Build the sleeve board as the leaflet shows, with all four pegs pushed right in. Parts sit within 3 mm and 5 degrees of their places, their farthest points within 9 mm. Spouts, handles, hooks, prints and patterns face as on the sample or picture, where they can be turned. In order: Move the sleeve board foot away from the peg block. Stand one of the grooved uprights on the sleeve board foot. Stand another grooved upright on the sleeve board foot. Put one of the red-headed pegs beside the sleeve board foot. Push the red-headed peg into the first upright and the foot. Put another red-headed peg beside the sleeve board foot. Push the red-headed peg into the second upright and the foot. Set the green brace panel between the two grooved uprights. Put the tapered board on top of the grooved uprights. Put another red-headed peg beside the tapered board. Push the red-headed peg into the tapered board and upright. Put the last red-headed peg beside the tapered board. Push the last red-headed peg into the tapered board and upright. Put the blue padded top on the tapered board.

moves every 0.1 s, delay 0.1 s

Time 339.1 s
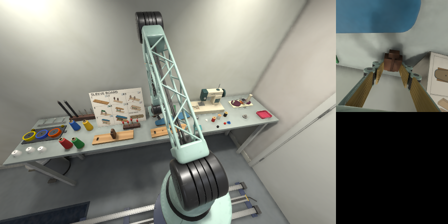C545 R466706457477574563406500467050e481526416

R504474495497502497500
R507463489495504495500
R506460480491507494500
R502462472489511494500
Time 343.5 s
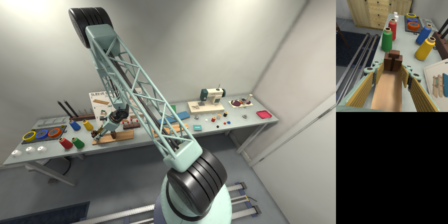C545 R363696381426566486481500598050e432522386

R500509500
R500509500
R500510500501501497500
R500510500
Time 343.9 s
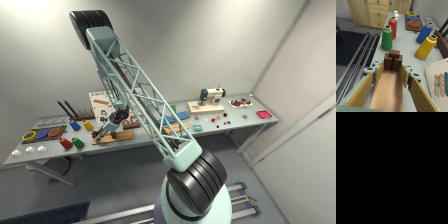C545 R363698381427566486481500598050e431524386

R500510500501500496500
R500512500
R500501500500500498500
hold
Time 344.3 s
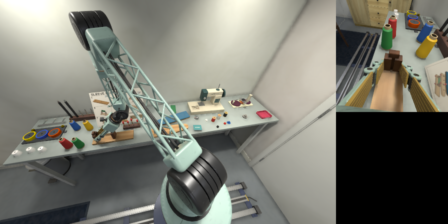C545 R362699382427567486482500598050e430524386

hold
hold
hold
hold
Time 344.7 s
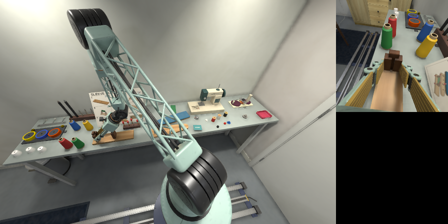C545 R363698381428568486482500598050e431523385

R500500500
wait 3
R500500500500500500528
hold
hold
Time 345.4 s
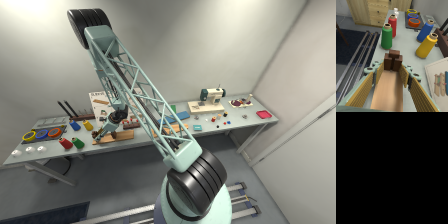C545 R363698381428568486482500598050e431523385

hold
hold
hold
R500499500
R502495500
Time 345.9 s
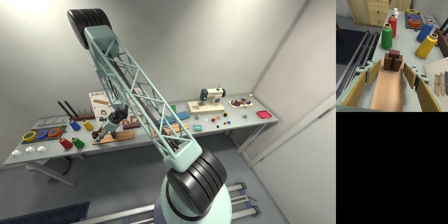C545 R363698381428568486482500598078e431523385

R505489500500500499500
R512481502
R516479503
R515484503
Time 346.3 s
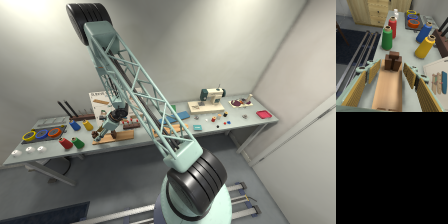C545 R366694382429569487482500598078e434518384

R509491502
R505496501
R502499500
hold
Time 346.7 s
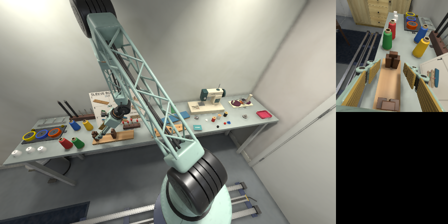C545 R370689383429569487482500598078e439513384

hold
R501497504504498497460
R504493509508496493460
R508487515513494487460
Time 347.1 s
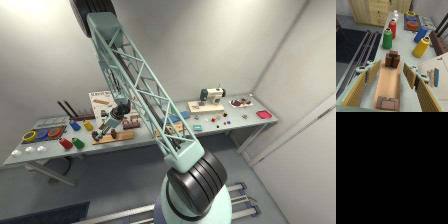C545 R370689383429570487481500598078e439512383

R512483522518492482460
R516481524522490478466
R520482523523488476500
R523486519522487476500
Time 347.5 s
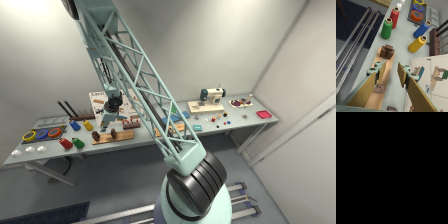C545 R374683390445583496469484594040e441496369

R525490518521486477500
R528493515521484475500
R531495513521482472500
R533496510521481470500
